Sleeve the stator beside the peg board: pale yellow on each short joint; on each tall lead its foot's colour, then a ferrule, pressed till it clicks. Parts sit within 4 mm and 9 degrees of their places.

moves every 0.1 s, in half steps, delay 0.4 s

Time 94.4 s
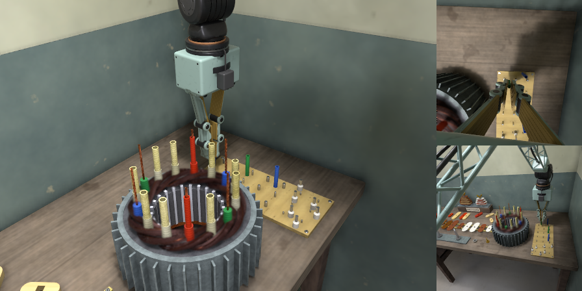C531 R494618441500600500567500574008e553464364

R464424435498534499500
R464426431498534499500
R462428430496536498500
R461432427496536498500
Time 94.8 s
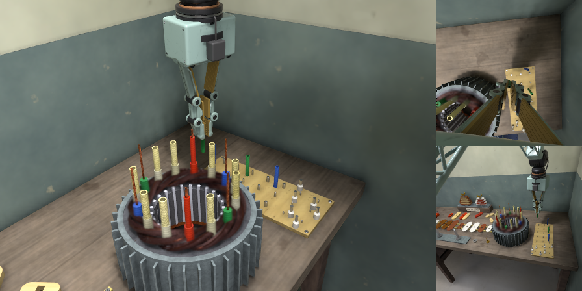C531 R489598433499600501579500561008e554451355

R459436426496534498500
R457438421498532499500
R456444419498530499500
R456450419497526501500
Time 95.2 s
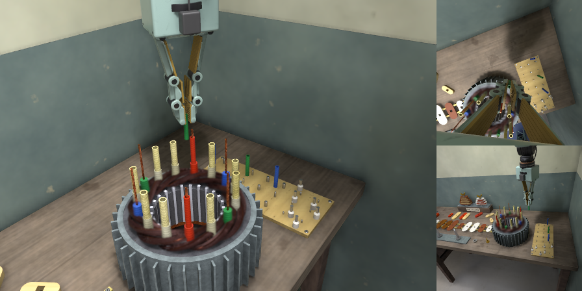C531 R482582419500600501592500539008e553439343

R459468426496518500500
R467484438496512498500
R478504460
R489512480
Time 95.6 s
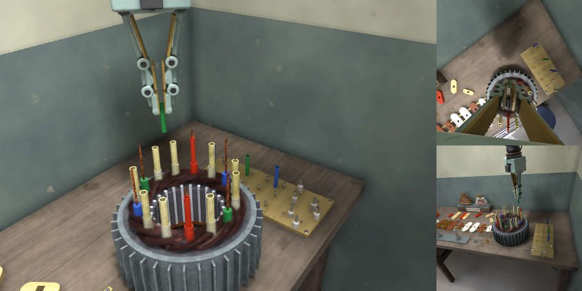C531 R473569403500600501599500515008e551431331

R498512495
hold
hold
hold
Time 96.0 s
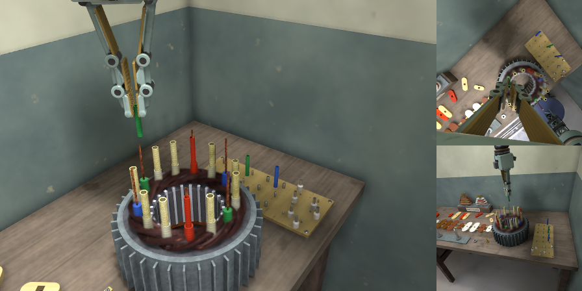C531 R466564390501600501600499505008e549428323

R500506500499500502500
R500510500
R500516500
R500524500
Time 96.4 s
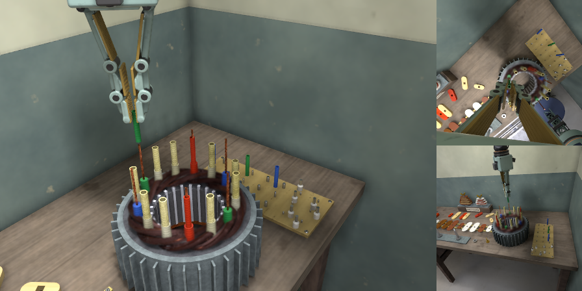C531 R465566389501600500600499506008e548429324

R500542500
R500560500
R500570500
R500566500
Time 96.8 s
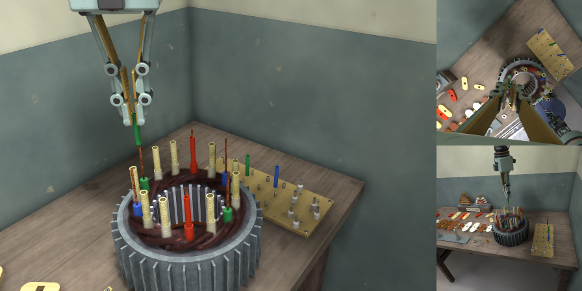C531 R465568389500600500600500506008e548429324

R500548500
R500528500502500501511
R501510498
hold
